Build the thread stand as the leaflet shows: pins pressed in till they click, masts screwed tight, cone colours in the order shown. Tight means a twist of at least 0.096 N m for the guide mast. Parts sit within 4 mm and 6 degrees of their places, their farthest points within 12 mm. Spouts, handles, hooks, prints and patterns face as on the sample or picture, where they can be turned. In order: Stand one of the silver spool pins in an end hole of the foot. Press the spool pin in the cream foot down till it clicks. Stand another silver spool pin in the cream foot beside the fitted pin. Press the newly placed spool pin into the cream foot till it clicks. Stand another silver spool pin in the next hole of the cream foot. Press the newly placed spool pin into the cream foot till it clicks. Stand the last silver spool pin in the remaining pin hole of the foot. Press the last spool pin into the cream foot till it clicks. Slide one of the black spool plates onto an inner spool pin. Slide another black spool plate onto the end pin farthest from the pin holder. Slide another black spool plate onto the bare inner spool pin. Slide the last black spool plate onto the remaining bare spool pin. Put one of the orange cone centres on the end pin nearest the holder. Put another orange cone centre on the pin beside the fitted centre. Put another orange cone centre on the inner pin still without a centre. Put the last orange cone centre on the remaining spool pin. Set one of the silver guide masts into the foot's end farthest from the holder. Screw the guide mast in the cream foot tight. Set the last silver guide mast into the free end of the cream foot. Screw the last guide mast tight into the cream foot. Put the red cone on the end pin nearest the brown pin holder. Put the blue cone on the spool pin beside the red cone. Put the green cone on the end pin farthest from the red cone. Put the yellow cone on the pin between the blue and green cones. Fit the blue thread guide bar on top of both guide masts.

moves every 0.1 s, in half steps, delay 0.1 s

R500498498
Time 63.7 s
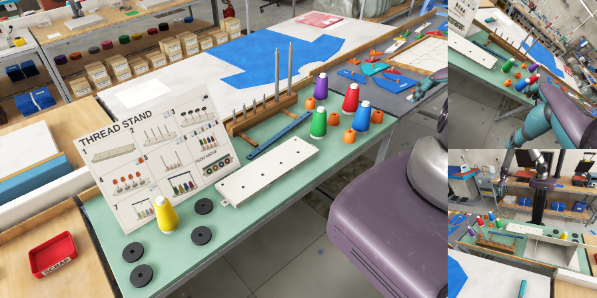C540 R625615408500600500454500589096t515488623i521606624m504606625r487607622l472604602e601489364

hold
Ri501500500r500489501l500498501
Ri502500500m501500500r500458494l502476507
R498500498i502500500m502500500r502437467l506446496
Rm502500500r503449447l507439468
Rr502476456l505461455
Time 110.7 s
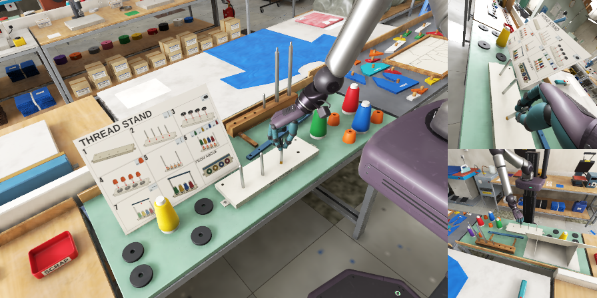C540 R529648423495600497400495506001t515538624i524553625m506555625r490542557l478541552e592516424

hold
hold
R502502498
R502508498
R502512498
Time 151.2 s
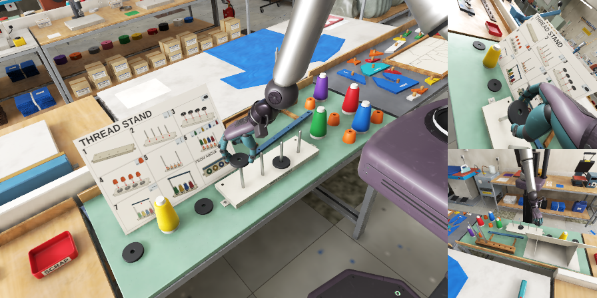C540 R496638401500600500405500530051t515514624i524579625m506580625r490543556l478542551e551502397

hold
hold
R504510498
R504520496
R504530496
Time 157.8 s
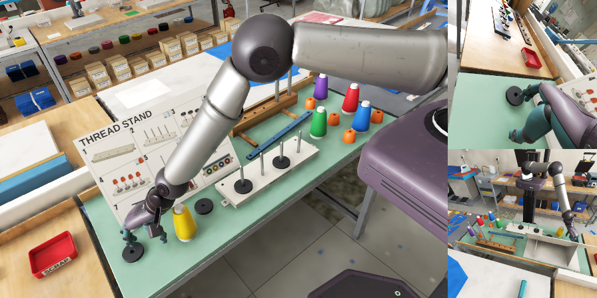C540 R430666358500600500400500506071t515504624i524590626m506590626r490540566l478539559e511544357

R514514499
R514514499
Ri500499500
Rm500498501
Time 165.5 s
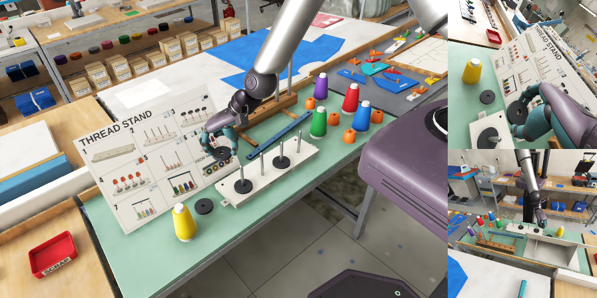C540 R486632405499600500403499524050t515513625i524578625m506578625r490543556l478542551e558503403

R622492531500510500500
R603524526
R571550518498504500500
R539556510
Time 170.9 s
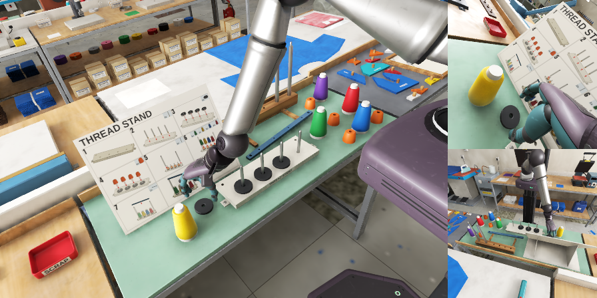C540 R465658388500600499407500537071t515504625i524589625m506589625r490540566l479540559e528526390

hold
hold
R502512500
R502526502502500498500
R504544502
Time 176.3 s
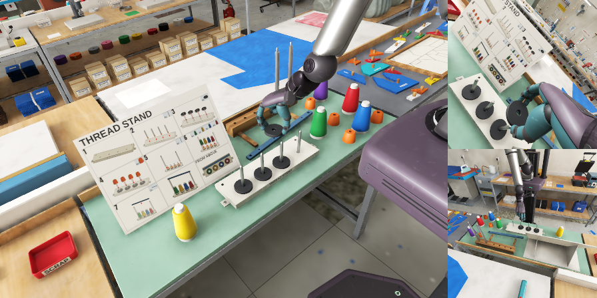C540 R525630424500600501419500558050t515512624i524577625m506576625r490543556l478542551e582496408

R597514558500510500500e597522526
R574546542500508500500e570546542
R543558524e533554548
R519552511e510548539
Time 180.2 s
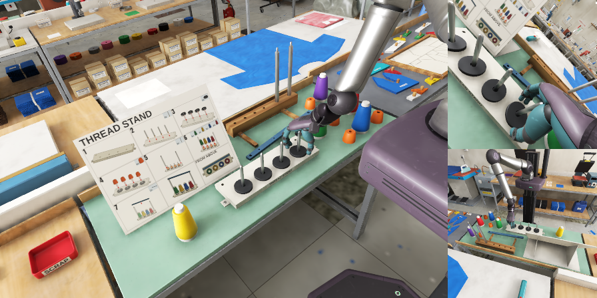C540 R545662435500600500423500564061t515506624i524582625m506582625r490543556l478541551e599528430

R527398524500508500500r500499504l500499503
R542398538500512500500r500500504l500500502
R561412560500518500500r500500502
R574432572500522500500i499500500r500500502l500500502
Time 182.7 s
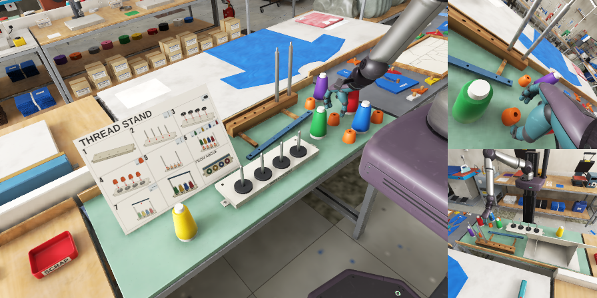C540 R587658479500600500459501591055t515512624i523581625m506582625r490540566l479539560e626527424

R500546498t500508500i500497500m500497500r500500498l500501498
R500536498t500502500i500498500m500499500r500500499l500500499
R500520498t500498500i501500500r499500500l500500501
Rt500496500i500501500r500500501l500500501
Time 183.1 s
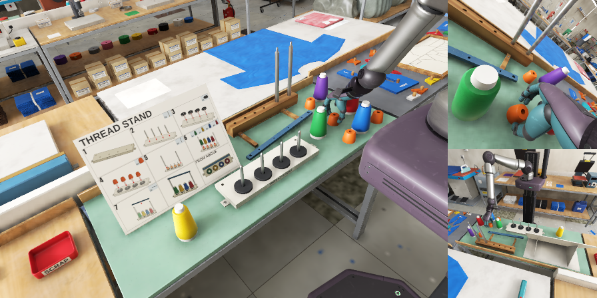C540 R587666479500600499459501591048t515517624i523579625m506580625r490540565l479539559e627534426

Ri500501500
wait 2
Rt500505500i500495500m500495500
hold
Rt500505500i500495500m500495500
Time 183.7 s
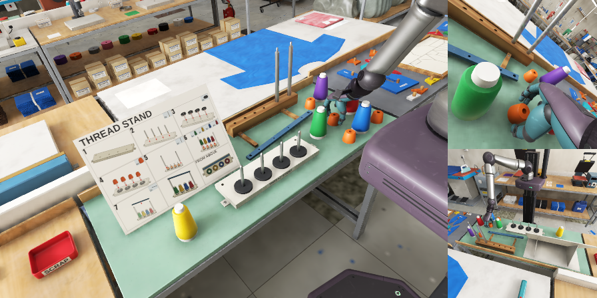C540 R587667479501600500459501591050t515514624i524579625m506579625r490540566l479539559e627535426

Rt500504500i500495500m500495500
Rt500504500i500496500m500495500
Ri500496500m500495500
Rt500504500i500496500m500495500
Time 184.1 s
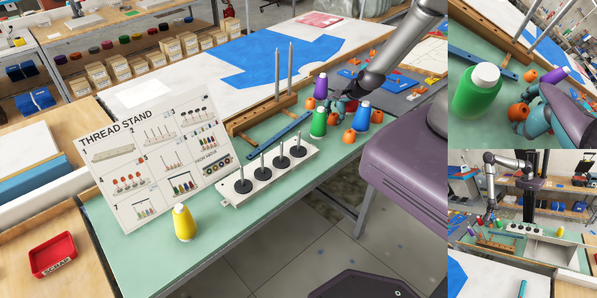C540 R587667479501600500459501591037t515520624i524572625m506572625r490540566l479539559e627535426

Rt500499500i500495500m500501500
Rt500504500i500499500m500499500
Rt501509499i500499500m500497499r500500498l500500498
Rt501510498i500499499r500500497l501500497
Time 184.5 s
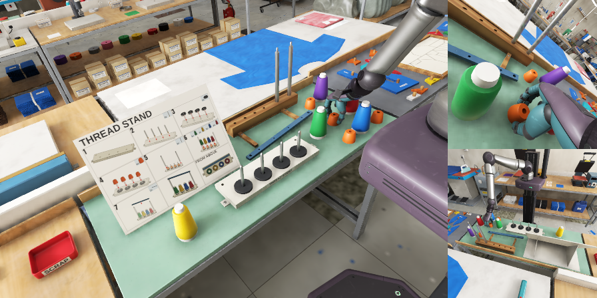C540 R587667479501600500459501591036t515519625i524569626m506571625r490540566l479539559e627535426

Rt501507499
Ri499496499m500496499r500500497l501501497
Rr500500497
Rt500508498i499495499m500495498l500500498
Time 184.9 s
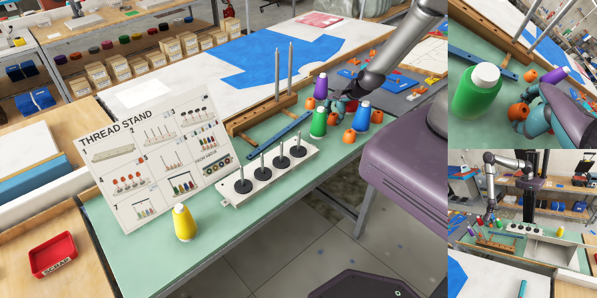C540 R587667479501600500459501591034t515522624i524571625m506570625r490540563l479540556e627535426

Rr500500497l500500498
hold
Rm500496499r500501497l500501498
R500490498
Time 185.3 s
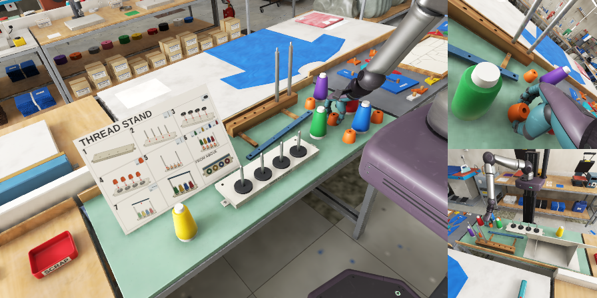C540 R587667479501600500459501591034t515521624i523570625m506570625r490540559l479540553e627535426

R500476498
R498450496r499501499l500501499
R494422494
R489400487
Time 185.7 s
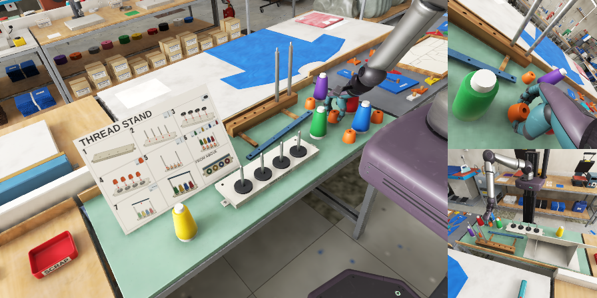C540 R587662479500600500460501591034t515521624i523570625m506570625r490541557l478541552e626532426

R479386479r500502499
R466386466
R453390451500498500500t501509499
R441406439
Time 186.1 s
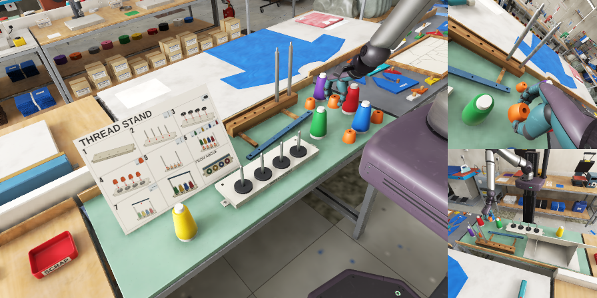C540 R583643475501600500459500591034t515521624i523570625m506570625r490543556l478542552e622515419

R432420428t501510499m500495499
R422440419500498500500t500509499m500496499
R417454415
R413468411
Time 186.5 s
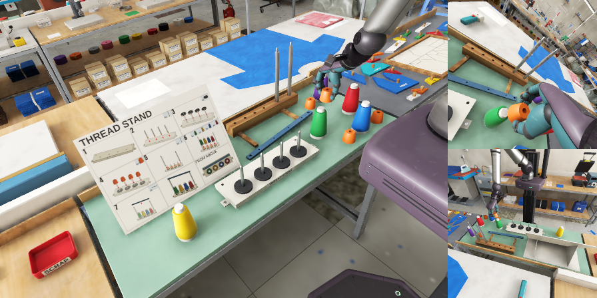C540 R571630462500600500458500591034t515521625i523570625m506570625r490543556l478542552e611499411

R411476409500498500500
R411484407
R411488407e418478469
R423508417500498500500e427498488
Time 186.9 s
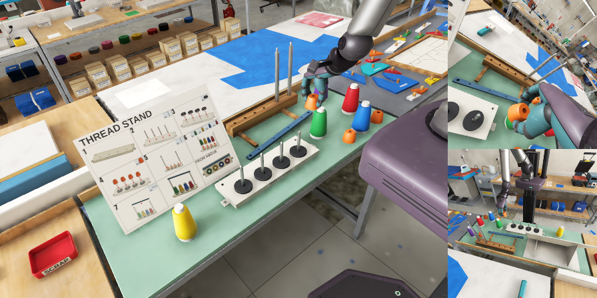C540 R556626447500600500458500591034t515521625i523570625m506570625r490543556l478542552e595492405

R439538436
R462558460498498500500t501510498m500495499
R481558479t501509499
R494538492
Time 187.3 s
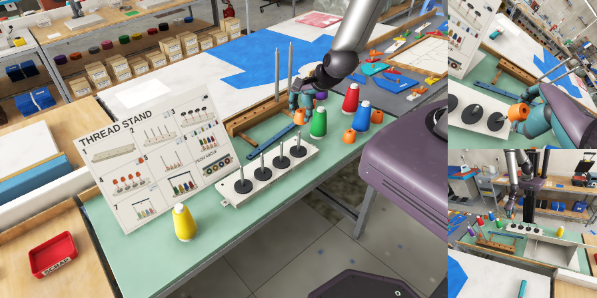C540 R545632436501600500457500590034t515521625i523570625m506570625r490543556l478542552e583494406

R502518496
Rt501509498
R502500500
hold
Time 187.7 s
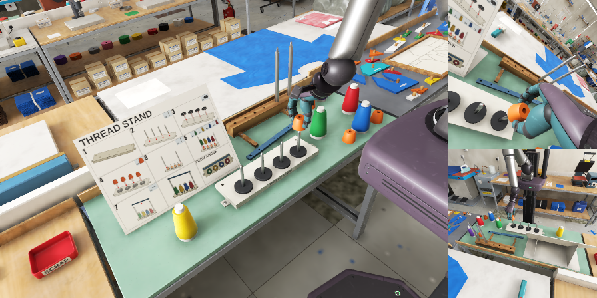C540 R545636436501600500457501590034t515521625i523570625m507570626r490543556l478542552e581499410

hold
hold
hold
R500504494504500496500
R501510490506500492500
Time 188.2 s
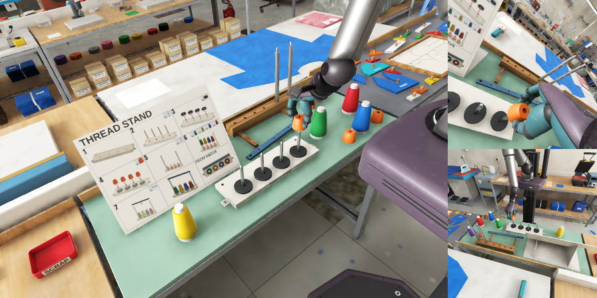C540 R545636436501600500457501590034t515521624i523570625m507570626r490543556l478542552e581499410

R501522490
R502530494
R502538498
R502546498
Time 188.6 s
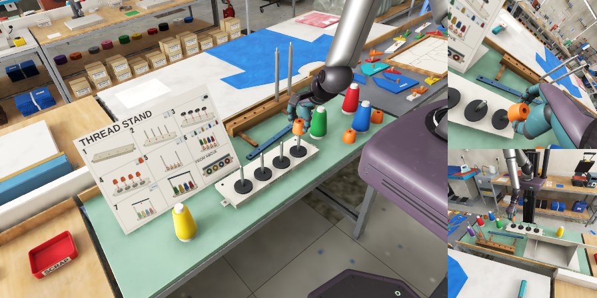C540 R545640435504600502457500590034t515521624i523570625m507570626r490543556l478542552e577501411

R502564498
R502578498
R502576498
R502562498
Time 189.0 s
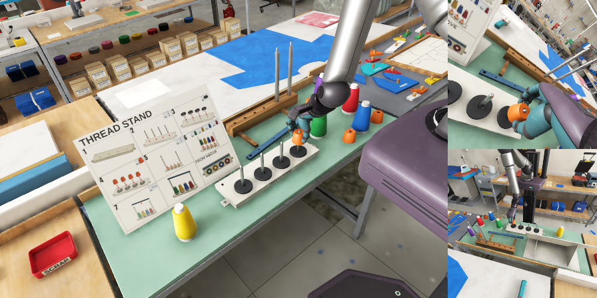C540 R545651435504600502457500590034t515521624i523570625m507570626r490543556l478542552e575512418

R502544498
R502530498
R502518498
hold
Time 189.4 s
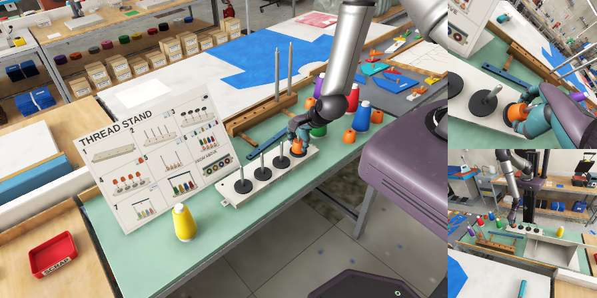C540 R545659435504600502457500590034t515521624i523570625m507570626r490543556l478542552e573522423

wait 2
Rt500505499i500498500m500497499
R502498498t500499500i500499500m500499500
R502496498t500498500i500502500m500502500
R502494498t500496500i500504500m500504500
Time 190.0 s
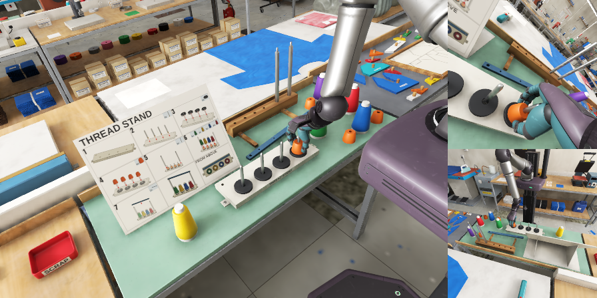C540 R545660435504600502457500590035t515521624i524570625m507570626r490543556l478542552e573523424

R500480498t500492500i500510500m500511500r500499502l500499501
R502460498t500494500i500508500r500500504l500498503
R508428502m500506500r500499504l501497504e520428467
R518402507500502500500l501499505e533400450
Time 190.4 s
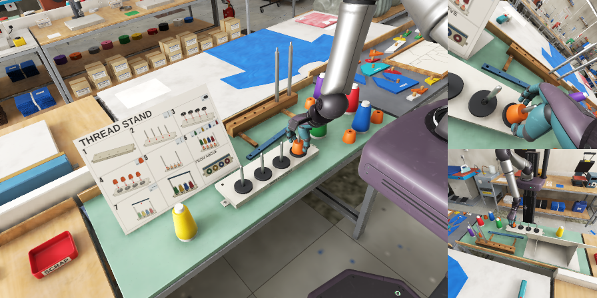C540 R545657435504600502457500590050t515514624i524579625m507579626r490542558l478541553e573520422

R539388518500504500500r500497504e554388437
R561390527500506500500m500499499r500498504l500500503
R588412541500506502500
R605436550500508502500r500500502l500500502
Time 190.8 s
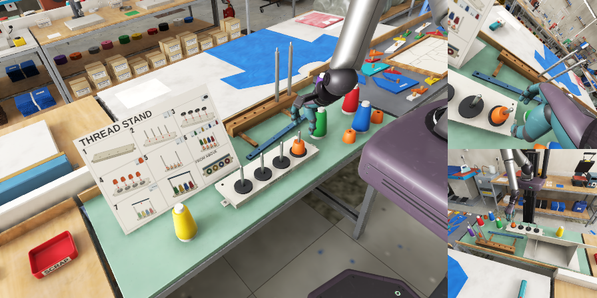C540 R550639437504600503458499591052t515513624i524580625m507580626r490540563l479539558e581502413

R619466559500510502500r500500502
R623484561498510502500
R627494561498510502500
R627498561500510502500
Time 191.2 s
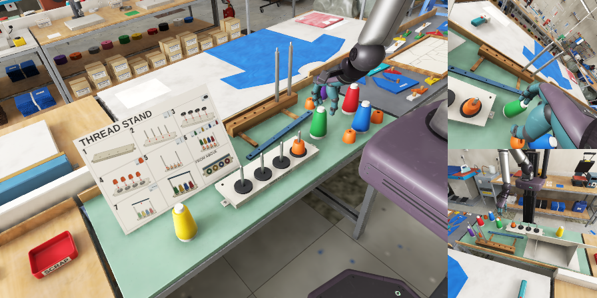C540 R569631447503600502463499593052t515513624i524580625m507580625r490540566l478539560e599495408

R627498559500512502500
R625500559500512502500
R625498561500510502500
R625500561500510502500
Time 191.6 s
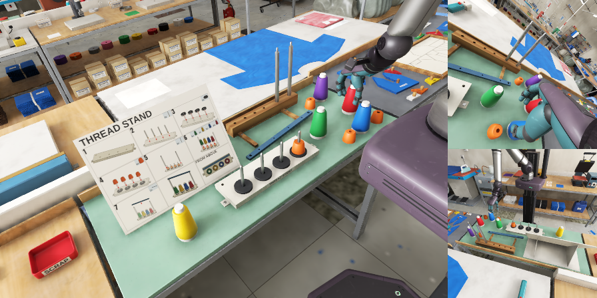C540 R591631458502600501470500595052t515513624i524580625m507580625r490540566l478539560e618497406

R625506559500510502500
R621520557500510502500
R609546552500510502500
R594572545500508502500
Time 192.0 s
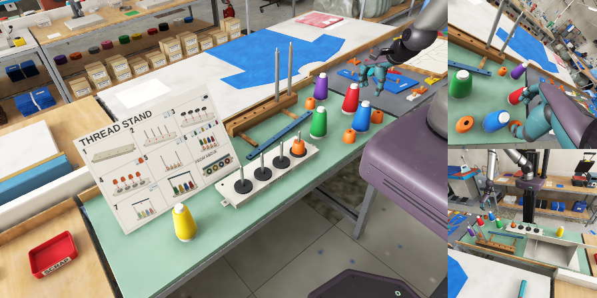C540 R612632469501600500475500597052t515513624i524580625m507580625r490540566l478539560e636503403

R566596532500506500500
R541604518502504500500
R518588507
R506564500
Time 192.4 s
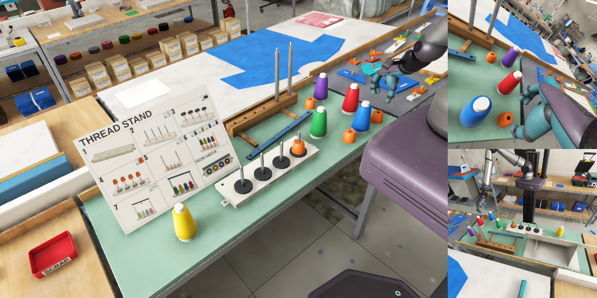C540 R626647476500600500479500598052t515513624i524580625m507580625r490540566l478539560e648519407

R500534498
hold
hold
hold
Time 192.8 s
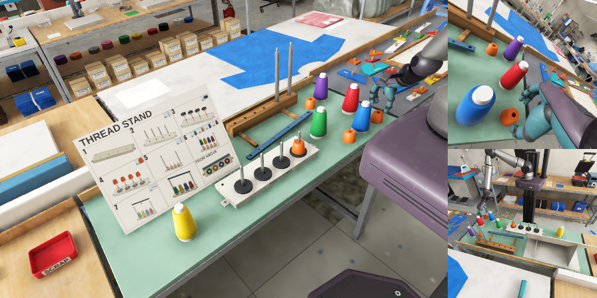C540 R627656476500600501479499598052t515513624i524580625m507580625r490540566l478539560e650527410

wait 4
R498496496
hold
hold
hold
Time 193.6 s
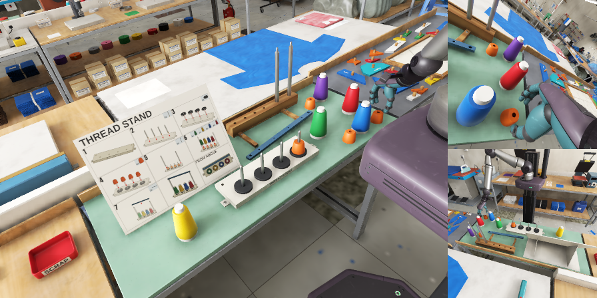C540 R627655476500600501480499598052t515513624i524580625m507580625r490540566l478539560e650526410

R498512498
R498528498498500500500
R498544498
R500550498e507548514
